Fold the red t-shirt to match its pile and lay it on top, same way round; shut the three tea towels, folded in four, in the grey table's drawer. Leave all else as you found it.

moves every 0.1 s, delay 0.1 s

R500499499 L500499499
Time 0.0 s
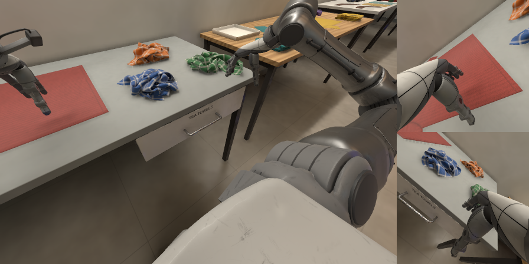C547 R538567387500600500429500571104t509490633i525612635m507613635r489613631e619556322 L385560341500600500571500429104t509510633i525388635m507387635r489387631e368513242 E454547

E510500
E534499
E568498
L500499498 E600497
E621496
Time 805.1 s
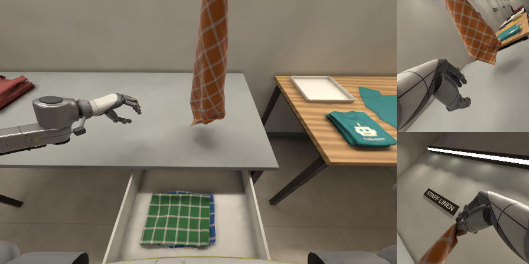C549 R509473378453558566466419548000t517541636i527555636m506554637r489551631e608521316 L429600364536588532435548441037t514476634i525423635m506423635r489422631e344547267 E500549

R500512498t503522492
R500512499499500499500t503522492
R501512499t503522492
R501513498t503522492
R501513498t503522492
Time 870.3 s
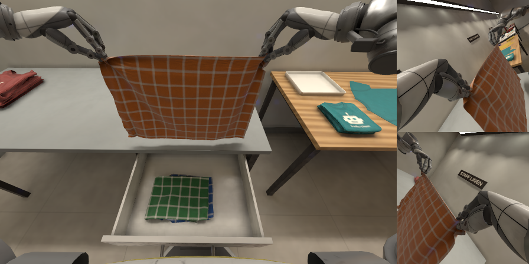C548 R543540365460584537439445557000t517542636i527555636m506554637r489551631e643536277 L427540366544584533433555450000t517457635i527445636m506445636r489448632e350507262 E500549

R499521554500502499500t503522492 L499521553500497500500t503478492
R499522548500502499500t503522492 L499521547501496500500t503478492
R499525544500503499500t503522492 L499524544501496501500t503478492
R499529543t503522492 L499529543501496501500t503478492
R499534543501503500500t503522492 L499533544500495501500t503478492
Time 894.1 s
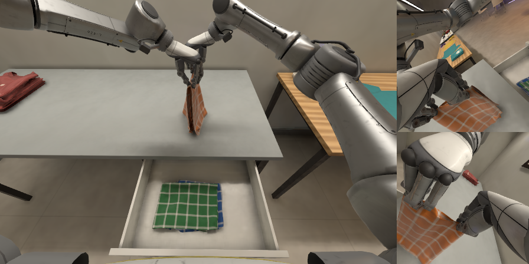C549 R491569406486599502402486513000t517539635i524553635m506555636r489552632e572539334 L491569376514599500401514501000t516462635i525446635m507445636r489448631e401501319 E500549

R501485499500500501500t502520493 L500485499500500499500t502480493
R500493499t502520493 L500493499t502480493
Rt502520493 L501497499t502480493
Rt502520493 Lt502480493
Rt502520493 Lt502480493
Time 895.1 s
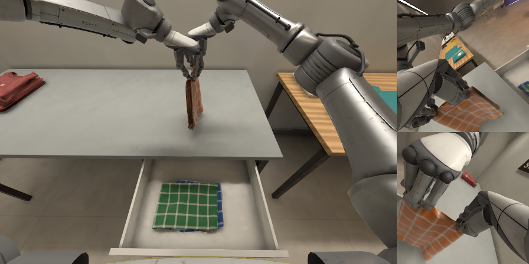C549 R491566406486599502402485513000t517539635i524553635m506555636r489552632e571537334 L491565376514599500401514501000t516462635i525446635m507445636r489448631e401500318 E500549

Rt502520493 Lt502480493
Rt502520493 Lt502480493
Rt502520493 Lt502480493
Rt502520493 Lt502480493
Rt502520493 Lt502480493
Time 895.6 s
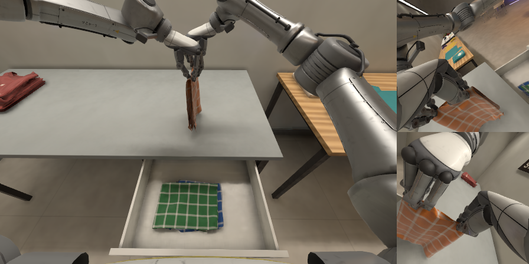C549 R491566406486599502402485513000t517539635i524553635m506555636r489552632e571537334 L491565376514599500401514501000t516462635i525446635m507445636r489448631e401500318 E500549

Rt502520493 Lt502480493
Rt502520493 Lt502480493
Rt502520493 Lt502480493
Rt502520493 Lt502480493
Rt502520493 Lt502480493
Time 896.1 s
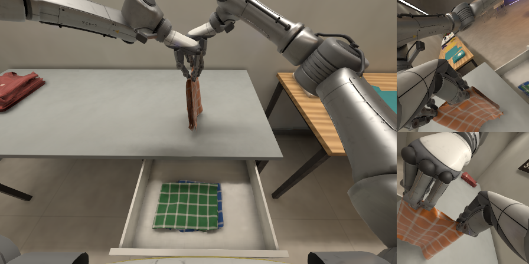C549 R491566406486599502402485513000t517539635i524553635m506555636r489552632e571537334 L491565376514599500401514501000t516462635i525446635m507445636r489448631e401500318 E500549

Rt502520493 Lt502480493
Rt502520493 Lt502480493
Rt502520493 Lt502480493
Rt502520493 Lt502480493 B494501500
Rt502520493 Lt502480493 B482501500
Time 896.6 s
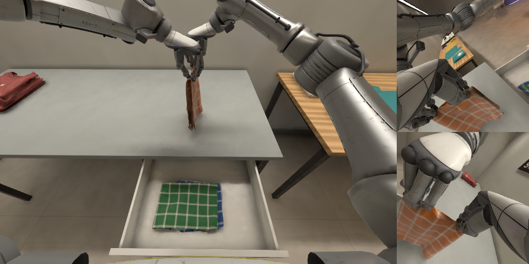C549 R491566406485599502402485513000t517539635i524553635m506555636r489552632e571537333 L491565376514599499401514501000t516462635i525446635m507445636r489448631e401499318 E500549

Rt502520493 Lt502480493 B470502500
R500494492t502520493 Lt502480493 B459503500
Rt502520493 L500497494t502480493 B449503500
Rt502520493 Lt502480493 B441503501
Rt502520493 Lt502480493 B436504501
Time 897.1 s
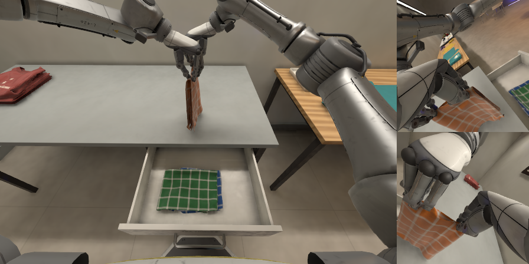C549 R491565406486599502402485513000t517539635i524553635m506555636r489552632e572537334 L491565376514599500401514501000t516462635i525446635m507445636r489448631e401499318 E500549

Rt502520493 Lt502480493 B434505500
Rt502520493 L500499499t502480493 B435504500
Rt502520493 Lt502480493 B438504501
R501500500t502520493 Lt502480493 B444504501
Rt502520493 Lt502480493 B452503500
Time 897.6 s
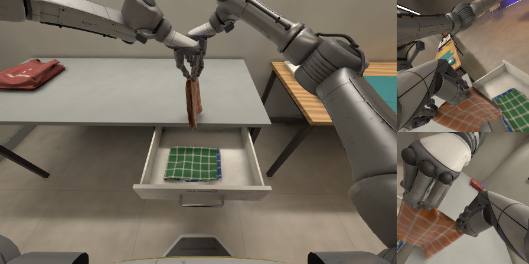C549 R491565407485599502402485513000t517539635i524553635m506555636r489552632e571538335 L491565377514599500401514501000t516462635i525446635m507445636r489448631e401500319 E500549

Rt502520493 Lt502480493 B462502500
Rt502520493 Lt502480493 B473502500
Rt502520493 Lt502480493 B486501500
Rt502520493 Lt502480493
Rt502520493 Lt502480493
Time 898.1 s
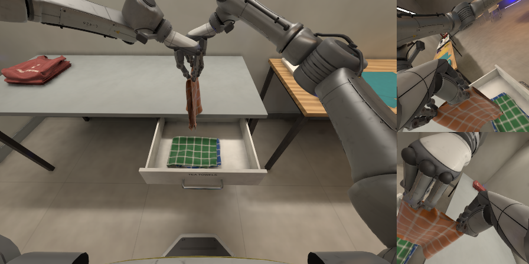C549 R491566407486599502402485513000t517539635i524553635m506555636r489552632e571538335 L491565377514599500401514501000t516462635i525446635m507445636r489448631e401500320 E500549

Rt502520493 Lt502480493
Rt502520493 Lt502480493
Rt502520493 Lt502480493
Rt502520493 Lt502480493
Rt502520493 Lt502480493
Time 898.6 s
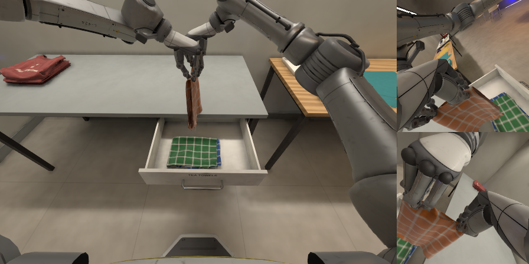C549 R491565406486599502402485513000t517539635i524553635m506555636r489552632e571537334 L491565376514599500401514501000t516462635i525446635m507445636r489448631e401500319 E500549

Rt502520493 Lt502480493
Rt502520493 Lt502480493
Rt502520493 Lt502480493
Rt502520493 Lt502480493
Rt502520493 Lt502480493
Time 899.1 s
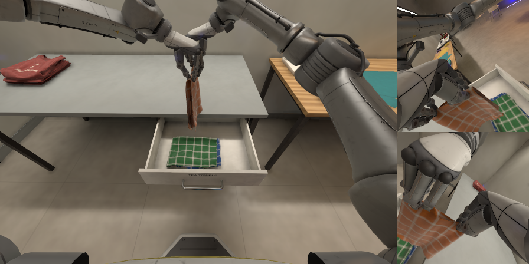C549 R491566406486599502402485513000t517539635i524553635m506555636r489552632e571537334 L491565376514599500401514501000t516462635i525446635m507445636r489448631e401500318 E500549

Rt502520493 Lt502480493
R503500496t502520493 L503499497t502480493
R510499491t502520493 L510499491t502480493
R519498484t502520493 L519499484t502480493
R529498478t502520493 L527499477t502480493
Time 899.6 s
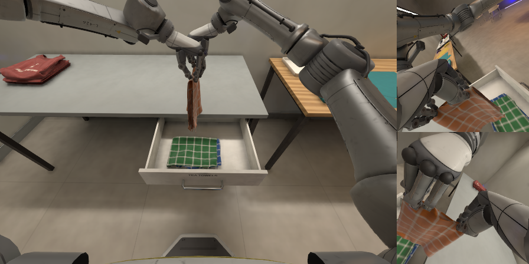C549 R495565403486599502402485513000t517539635i524553635m506555636r489552632e578538333 L495565373514599500401514501000t516462635i525446635m507445636r489448631e403498318 E500549

R534498474500499500500t502520493 L532499474t502480493
R534498474t502520493 L533499474t502480493
R532498476t502520493 L530499475t502480493
R529499478499499500500t502520493e529502487 L528500477t502480493
R527500480t502520493e526499487 L526499480t502480493
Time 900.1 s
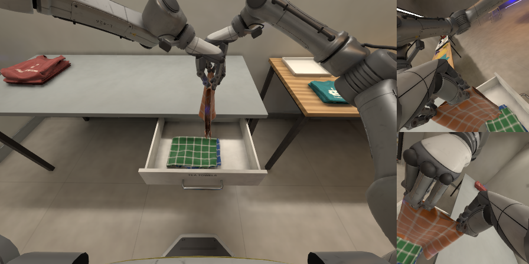C549 R511566391486599503402485512000t517539635i524553635m506555636r489552632e598541325 L511565361514599500401514501000t516462635i525446635m507445636r489448631e409494319 E500549

R525499482499499500500t502520493 L524499482500500499500t502480493
R524499484t502520493 L522500484t502480493
R521498488499499500500t502520493 L520499487t502480493
R519499491t502520493 L518499490t502480493
R517500494500499500500t502520493 L516500493t502480493
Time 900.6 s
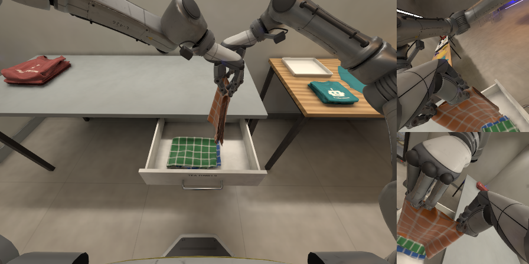C549 R522566384485599502402485511000t517539635i524553635m506555636r489552632e608542319 L522566354515599500401515501000t516462635i525446635m507445636r489448631e415492320 E500549

R515503497500499500500t502520493 L514503497t502480493
R513510498t502520493 L513510498t502480493
R512517499499500499500t502520493 L511518499t502480493
R511525499500500498500t502520493 L510525499t502480493
R509531499t502520493 L509531499t502480493
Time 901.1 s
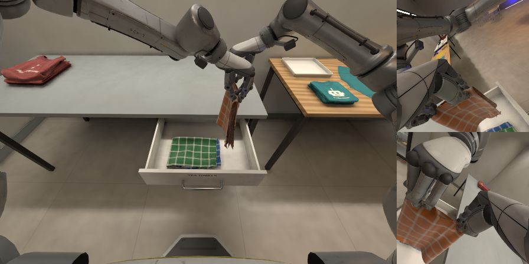C549 R530572383486599502402486510000t517539635i524553635m506555636r489552632e613544315 L529572353515599500401515501000t516462635i525446635m507445636r489448631e422495323 E500549

R508536499500500499500t502520493e503517497 L508537498t502480493
R506536499499500499500t502520493e502514498 L506536499t502480493
R504530499t502520493e500514499 L504530499t502480493
R501519499500500499500t502520493 L501520498t502480493
R500507499t502520493 L500508498t502480493
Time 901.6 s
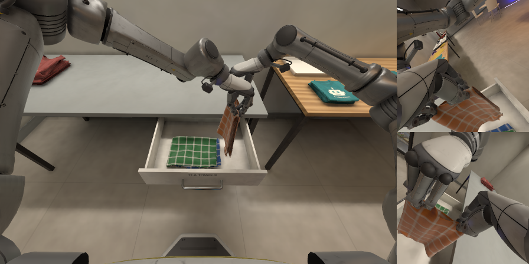C549 R534589383487599501401487510000t517539635i524553635m506555636r489552632e616552312 L533589353515599499401515501000t516462635i525446635m507445636r489448631e427507329 E500549

R499501498t502520493 Lt502480493
Rt502520493 Lt502480493
Rt502520493 Lt502480493
Rt502520493 Lt502480493
Rt502520493 L498499499t502480493
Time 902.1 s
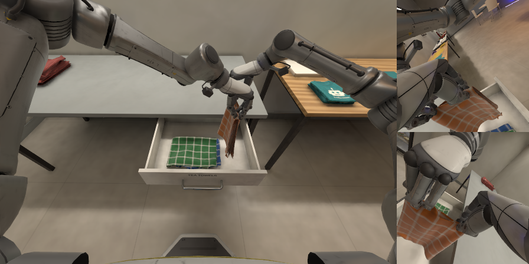C549 R534590383488599501401488510000t517539635i524553635m506555636r489552632e616553313 L533590353515599500401515501000t516462635i525446635m507445636r489448631e427508330 E500549

R498499499t502520493 L497499499t502480493
R498498500t502520493 Lt502480493
R498498500t502520493 Lt502480493
Rt502520493 Lt502480493
Rt502520493 Lt502480493
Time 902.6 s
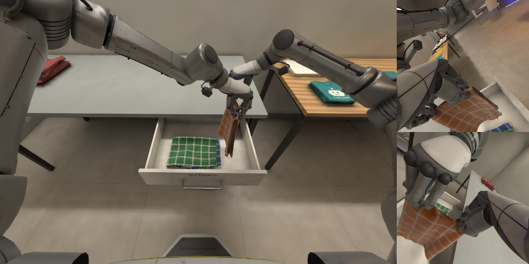C549 R534590383488599501401488510000t517539635i524554635m506555636r489552632e615553313 L533590353515599500401515501000t516462635i525446635m507445636r489448631e426508330 E500549

Rt502520493 Lt502480493
Rt502520493 Lt502480493
Rt502520493 Lt502480493
Rt502520493 Lt502480493
Rt502520493 Lt502480493
